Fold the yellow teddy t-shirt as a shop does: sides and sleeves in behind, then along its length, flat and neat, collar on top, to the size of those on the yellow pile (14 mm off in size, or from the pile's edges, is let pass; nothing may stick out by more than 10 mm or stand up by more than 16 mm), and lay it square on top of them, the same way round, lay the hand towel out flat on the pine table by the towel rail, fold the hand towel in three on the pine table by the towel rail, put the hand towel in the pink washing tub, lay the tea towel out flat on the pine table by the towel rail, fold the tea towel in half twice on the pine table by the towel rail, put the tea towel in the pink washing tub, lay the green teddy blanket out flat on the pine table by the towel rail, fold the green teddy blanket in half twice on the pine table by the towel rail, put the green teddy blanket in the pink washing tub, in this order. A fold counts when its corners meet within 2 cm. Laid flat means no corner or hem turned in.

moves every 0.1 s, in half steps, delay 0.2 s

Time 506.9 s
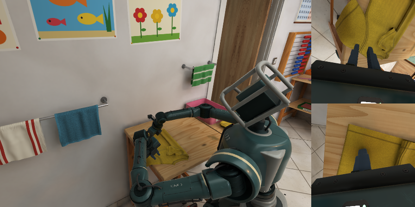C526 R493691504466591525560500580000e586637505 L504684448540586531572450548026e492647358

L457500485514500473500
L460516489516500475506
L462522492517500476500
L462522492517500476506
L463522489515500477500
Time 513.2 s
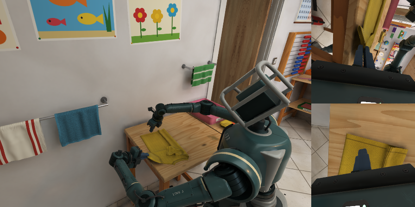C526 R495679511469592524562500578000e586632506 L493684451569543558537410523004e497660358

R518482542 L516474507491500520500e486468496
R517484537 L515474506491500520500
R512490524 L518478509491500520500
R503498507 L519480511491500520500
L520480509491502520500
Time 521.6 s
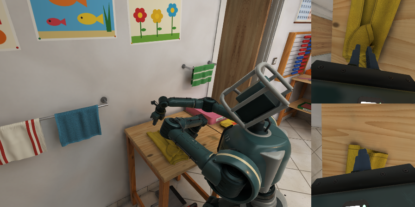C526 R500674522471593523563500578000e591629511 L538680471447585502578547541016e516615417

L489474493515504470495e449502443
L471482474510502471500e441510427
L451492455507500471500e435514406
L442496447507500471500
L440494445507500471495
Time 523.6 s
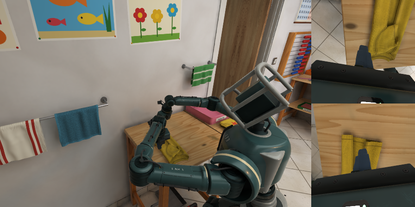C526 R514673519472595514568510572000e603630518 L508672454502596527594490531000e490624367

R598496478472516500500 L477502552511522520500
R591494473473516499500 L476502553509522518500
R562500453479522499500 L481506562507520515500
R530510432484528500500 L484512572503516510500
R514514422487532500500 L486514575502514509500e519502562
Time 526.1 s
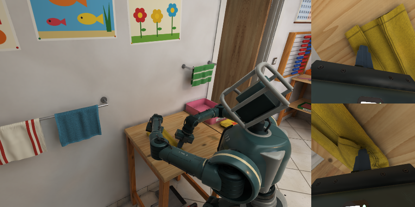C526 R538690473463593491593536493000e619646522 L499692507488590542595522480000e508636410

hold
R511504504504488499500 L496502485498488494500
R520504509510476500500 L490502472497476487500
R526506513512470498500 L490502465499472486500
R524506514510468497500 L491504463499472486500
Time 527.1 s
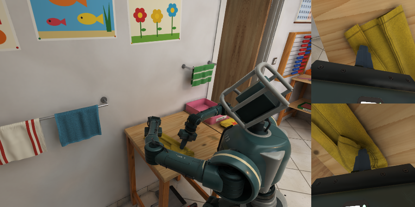C526 R545691477467594492590534529000e624642524 L497692495490593536599506512000e502635402

R517504517510468497500 L503502462497470487500
R514504517510468497500 L504502461496470488500
R514504517510470497500 L507502458496470488500
R512504518510470497500 L510502458496470488500
R511502517509470498500 L511504463496472488500
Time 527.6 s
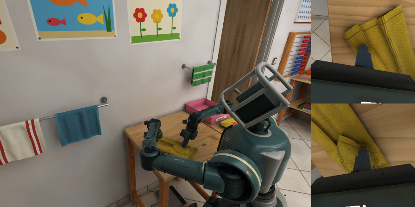C526 R549691481471595492578529556000e628640525 L497692484491595531592496539000e497635394

R507502512506480498500 L507502477498484491500
hold
hold
L500502503498500501500
hold
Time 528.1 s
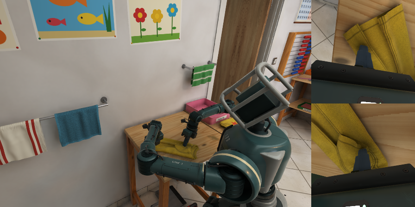C526 R551691483473596493567524570000e630639526 L499692478493596529584491553000e495635388

L500502500
hold
R501502504502498499500 L500502497500498497500
R503502507504488499500 L506502485499488496500
R506504513506476498500 L513502469497476493500
R507504518507470497500 L519502459497470490500
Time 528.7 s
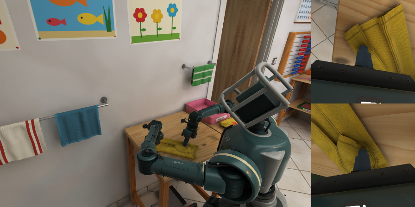C526 R551691483473596493567524570000e630639526 L499692477492596528584491554000e495635388

R505502519509468498500 L519504459497468490500e490494472
R504502517509468498500 L521504462497468490500
R503502516509468498500 L524502463494470489500
R500502516507468497500 L527504463494470489500
R500504516507468497500 L530504463495470491500
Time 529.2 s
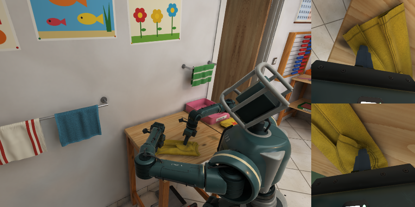C526 R552691487476597493547518586000e631638526 L504692468493597524566486574000e493634382

R498504514507468497500e493486501 L531504465495468491500
R496502514509468498500e493488501 L531504465495468491500
R494502512507468497500 L533504468495470491500
R496504511507468497500 L535504470494470492500
R494504512507468497500 L536504471495468494500
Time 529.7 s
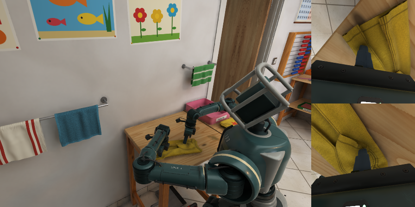C526 R551691491480598495518509598000e630636526 L512692457495598518538485591000e492635376

R492502509506470498500 L533504471495470494500
R484502500504482499500 L512504477496482495500
R476504489 L488504482
R472504484500498500500 L473504483
R472502484 L470502485
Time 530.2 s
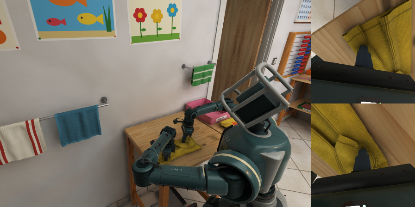C526 R549691492483598496496504600000e627635526 L519693451496599514516487598000e491636375

R472502484 L470502485500500500500e497494477
R472502484 L470504485e497492477
R473504483 L471504483
R475504484 L472502484
R482502491 L481502492
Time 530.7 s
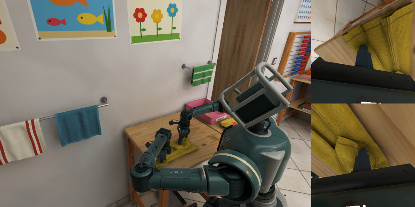C526 R542691488483598495495504600000e619636524 L512693446497599514515487598000e490635368

L492504499
R499502498500500500500
hold
R500500500 L497500500
R500488500 L498488501
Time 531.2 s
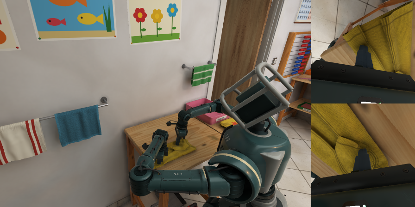C526 R539691486483598495495504600000e615636523 L509693444497599513515487598000e490635365

R500472500 L497476503
R500464500 L498466501
R499464498500498500512 L498466501502502499510
R495476494498492507500 L490474500509510495507
R492488486497484515523 L482484499515518493507
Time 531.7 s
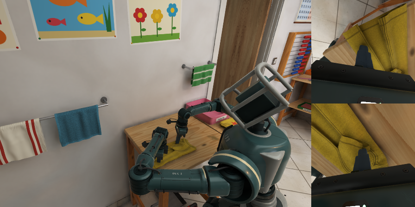C526 R539686486483598495495504600000e615634523 L508688444497599513515487598000e490633365

R490496485495480519500 L479488499518524491500
R490496485495480519519e519504505 L479488499520524489504
R492496483495480519500 L476488499520524489500
R491496482495478519515 L478488498520524489505
R492496483495478519500 L479488499520522489500
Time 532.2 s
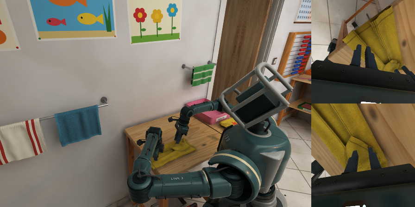C526 R537682483472595490481505598031e618634524 L504683444507596526529473592012e490634356

R492494483495480519514 L478488498518522488504
R491494482495480519500 L479486496518524488500
R492496483495480519515 L480486498520524489504
R492496483495480519500 L479488496520522489500
R492494483495480519505 L479490496520522489504
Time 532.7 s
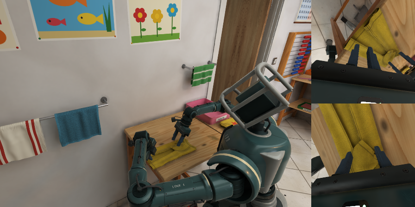C526 R534681478458588479461503592058e624637525 L498680443524589539544454577021e491637348

R494500487 L482500499519520485500
R495506491 L483510504518516481504e503518503
R495508494 L484516505521512478500
R496508495500500500504 L484516505521512478505
R496508495 L484516505521512478500
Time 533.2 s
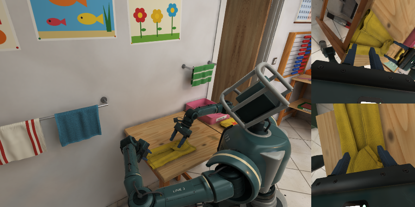C526 R533680475451582471450500586072e626640525 L493679443543576548549436558033e492641346

R496508495 L483516504520512477504
R496508495 L483516504518512478500
R496508495500500500504 L483514504519512479504
R495508494 L484514503521512478500
R495508494 L483516501520514477505
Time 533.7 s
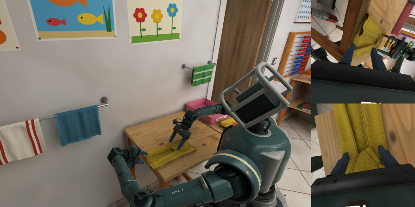C526 R531682473451582471450500586076e625641525 L488683444563555554539417539042e493649351

R496508495 L481516502518514478500
R496508495500500500504 L483514504518512481504
R496506495 L486512501516510482500
R497504497 L486510501513508484500
R499504498 L488510502511508488500
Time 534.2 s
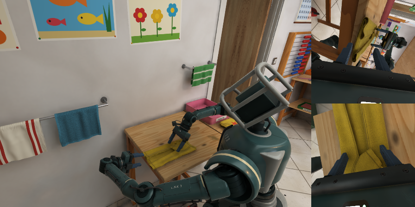C526 R530684472451582471450500586084e623642524 L484687445579530553524405519055e495656366

R499510498 L494508502507506492500
R499514498 L500506500502502496500
R500516500 L500506500
R500516500 L499510498
R500516500 L500506503500500503500
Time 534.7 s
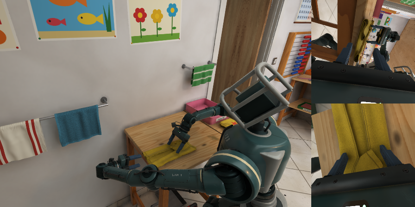C526 R530687471451582471450500586084e623643524 L481688445584517551515401509055e499655386

R500514500 L500504500
R500512497 L500504497e494498489
Le494498489
hold
hold
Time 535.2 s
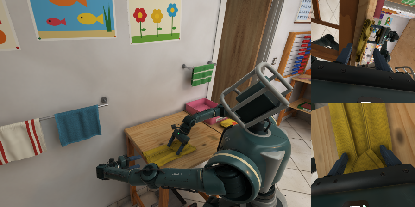C526 R530690471450582471450500586084e623645523 L482690445584518551516402509055e499655387

hold
hold
R499506498 L506506508499498498497
R495506497 L517506515498496501500
R493506495 L521506514498496501500
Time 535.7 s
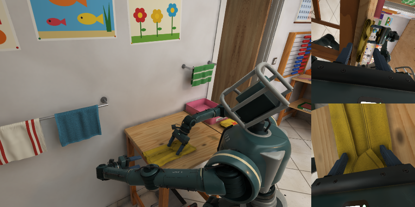C526 R530690471450582471450500586084e623645523 L482690445584518551515402509054e499655387

R493506495 L521504514500496503500
R493506495 L521504516498494504500
R493504495 L521504514497494503496
L519502511
R497506500 L516500510
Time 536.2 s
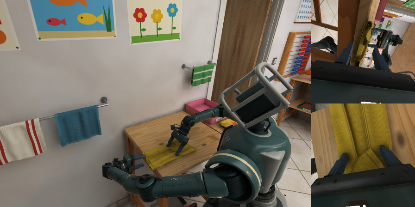C526 R528690470450582471450500586084e621645523 L488692449581521554517402511048e496655373

L516500510
L515502509e504514492
Re498494501 L516500507
L515500509500500500492
L508498507
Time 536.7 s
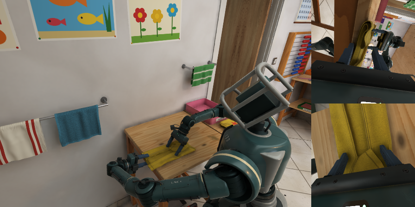C526 R528690470450582471450500586084e620646523 L492692451581521555517402512048e495656369

L501498502500500500486e503508497
L500494500e503510495
L500494500502500499494e503510497
L500494500e503506497
L501496502e503506500
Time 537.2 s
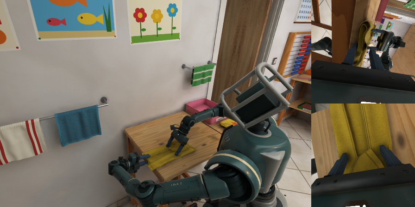C526 R528690470450582471450500586084e620645523 L494691452581521555517402512030e496658368

hold
L500500500
hold
hold
L497504500500500500492
L496508498500500500484
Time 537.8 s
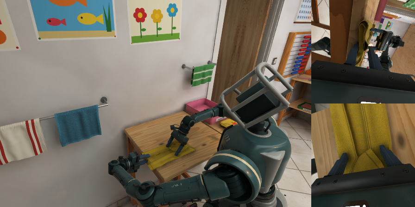C526 R528690470450582471450500586084e620645523 L494690452581520555517402511028e496659367

L499510498e505512503
L497508500500500500492e507514502
L496506498500500500494e505510503
L496506498e504508505
hold
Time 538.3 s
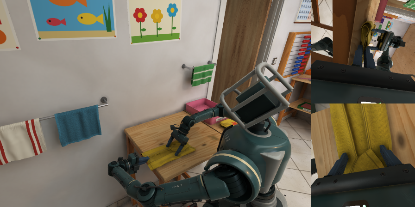C526 R528690470450582471450500586084e620645523 L493692452581521555517402511004e497661368

hold
hold
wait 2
L501476502493500511500
L503452503486500521500
L509442505484500525500
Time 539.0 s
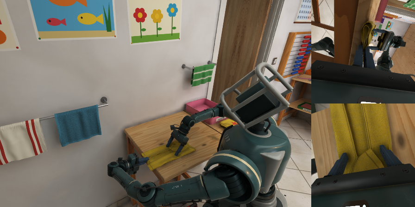C526 R528690470450582471450500586084e620645523 L493692451581521555518402512004e498662369

L513446507486500524500
L513454507489500522500
L512464508491500518500
L512468508491500515500
L515468509491500515500
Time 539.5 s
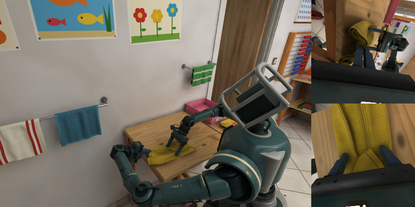C526 R528690470450582471450500586084e620645523 L496679453573545551538411524004e493652361

L516470510491500515500
L519472511491500515500
L520472512491500515500e494468505
L520472512491500515500e493464508
L521474514491500515500
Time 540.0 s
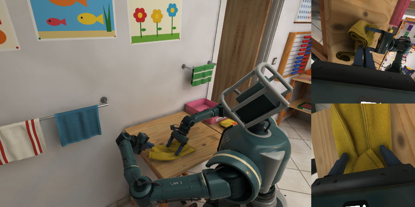C526 R528690470450582471450500586084e620645523 L500670456566559546550419531004e491645361

L524478514491500515500
L524478514491500515500
L524478514491500515500
L525478516491500515500
L528482516490500516500
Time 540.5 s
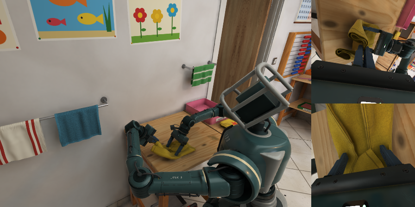C526 R528690470450582471450500586084e620645523 L506664459557571541561430537004e490637364

L528482516490502516500
L528482516491500515500
L528486516491500515500
L529490517491500515500
L531490519491500515500
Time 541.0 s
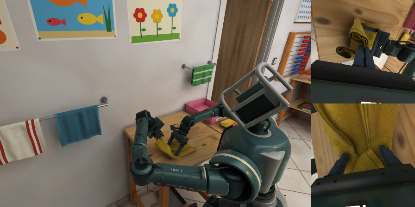C526 R528690470450582471450500586084e620645523 L514659463546582535570443543004e490629371

L528490516491500515500
L516492510
L505498503500500503500
hold
hold
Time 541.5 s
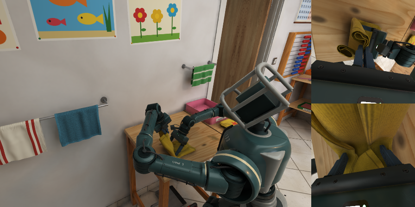C526 R528690470450582471450500586084e620645523 L520656467536589529576454546004e492623379

L498500501
hold
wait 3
R504492502500500500497 L504500502497500503500
R507480505500500500495 L509498505497500505500
R508470507 L511498507497500505500
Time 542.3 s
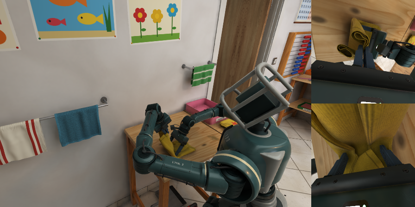C526 R528689470450582471450500586082e621644523 L520656467536589529576454546004e492623379

R512466508500500500496 L511498507497500505500
R528466516 L515498509496500508500
R545464528500500500495 L519498511495500509500
R555462533 L522498511495500509500e510476522
R555464533499502498490 L520498512495500509500
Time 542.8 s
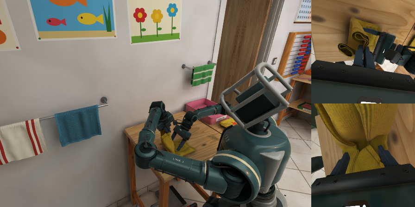C526 R533682473450582471450500586071e625641525 L523656469531592526579460547004e493620382

R557470542502512493500 L520500512496500511500
R558476553506524488489 L520502512494500512500
R559478558506530485500 L522502511493500511500
R559478558505532483489 L520502509493500511500
R561478556505532483500e550470495 L519500511495500509500
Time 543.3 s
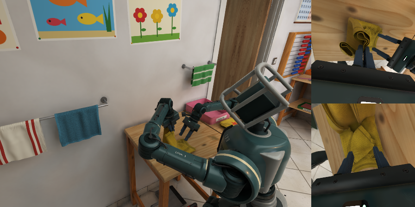C526 R548673485452585479461500592050e642635527 L529656472521595521582471549004e497615389

R559478558504530486491 L520502512495500509500
R552478558499530486500 L519504511495500509500
R546476558492532486493 L516504507495500509500
R541476557488532489500 L513504507496500508500
R541476557488532489492 L515504509495500507500
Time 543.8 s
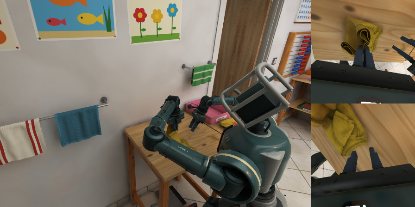C526 R564667501460591493489503599028e656629525 L534656475513598516584481550004e501612397

R542474559488532489500 L515506509495500507500
R542474559488532489492 L515506509496500508500
R541476557488532489500 L513504507496500508500
R538478554488530489500 L513504507495500507500
R525486534494518492500 L507502505498500504500
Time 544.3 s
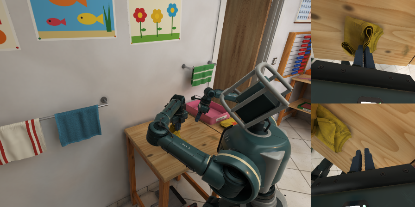C526 R575660516467594493520514597009e665628523 L538658477506599512585489551004e505610402

R509494511497506497500
L499500498
hold
hold
hold
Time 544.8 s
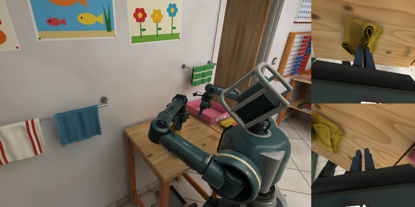C526 R579658522470595492531518593009e668627522 L539658478503599511585492551004e507609405

hold
R497502500 B500500499
R493502501 L497500497 B500500497
R489500499500498500500 L492500493500498500500 B500500494
R483500495500496500500 L490500490500496500500 B500501491
R479500494500494500500 L488500489500494500500 B500501488
R476500494500494500500 L484500487498494501500 B500500486
R474500494500494500500 L481500484498494501500 B500500484
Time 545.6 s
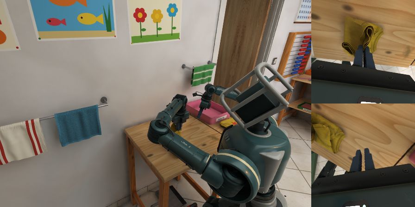C526 R579658522470595492531518593009e667627522 L539658478503599511586492551004e506609405

R471500494500494500500 L480500483500494500500 B500501482
R465500491500492500500e468492509 L477500480500492500500 B499501480
R462500491501492501500 L477500478500492500500 B499500479
R463500490501492501500 L478500480500490500500 B500500478
R463500491500492500500 L476500478499490499500 B500501477
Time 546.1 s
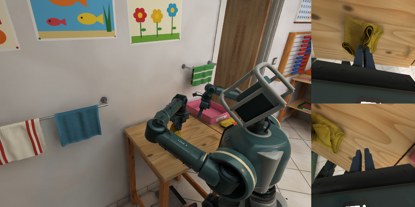C526 R579658522471595492531518593009e667626520 L539658478503599510586492551004e503609407

R459500490500490500500 L472500478499490499500e486494475 B500501476
R460500490500490500500 L475500477500492500500 B500501477
R463500490500490500500 L476500478500492500500 B500501477
R463500491500492500500 L475500480500492500500 B500501478
R465500491500492500500 L477500480500492500500 B500500479
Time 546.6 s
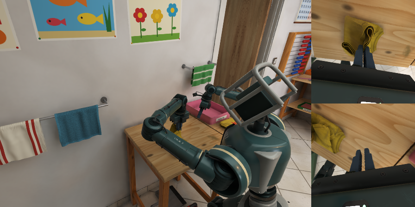C526 R579658522470595492531518593009e667626518 L540658478504599510586492551004e498609409

R470500493500492500500 L481498482499492502500 B500500481
R472500493500494500500 L483498483499492502500 B499500483
R475500493500494500500 L484500485500494500500 B499501485
R478500493 L484500488500496500500 B500501487
R482500497500496500500 L487500490500496500500 B500500489
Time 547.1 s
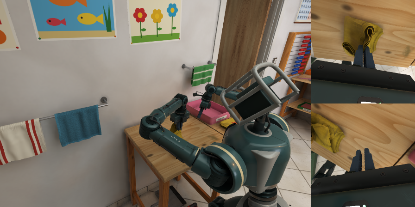C526 R580658522471595492532518593009e667626516 L540658479503599510586492551004e496609412

R486500499 L490500493 B500500492
R493500500 L496500495 B500500495
R497500498
hold
hold
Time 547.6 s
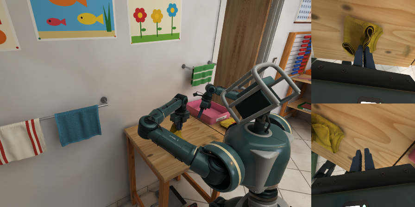C526 R580658522471595492532518593009e667626515 L540658478503599510586492550004e494609413

hold
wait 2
L511506505495500507500
L521514512494500513500
L527516514491500516500
L525516513491498516500
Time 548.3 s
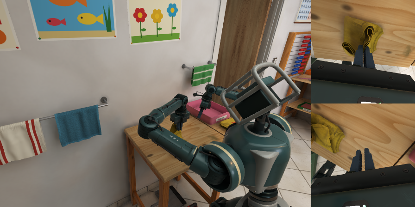C526 R580658522471595492532518593009e668626515 L540659479502600509586494551004e496609414

L522518513491498516500
L521522512491500516500
L519522511491502516500
L521524512493500517500
L525534513489500522500
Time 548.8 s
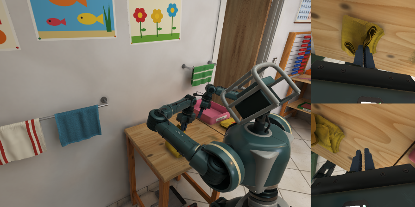C526 R580658522471595492532518593009e668626515 L547664483487599501585511551004e505607426

L528544515486500527500
L527550514484500530500
L519548511486500527500
L511530505491500516500
L503510502
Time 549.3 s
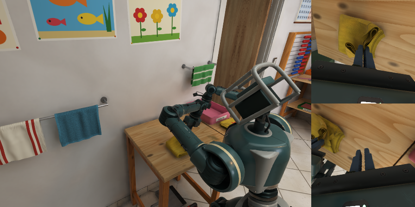C526 R580658522471595492532518593009e667626515 L553673486466593489580535548004e521610439

hold
hold
hold
hold
hold
hold
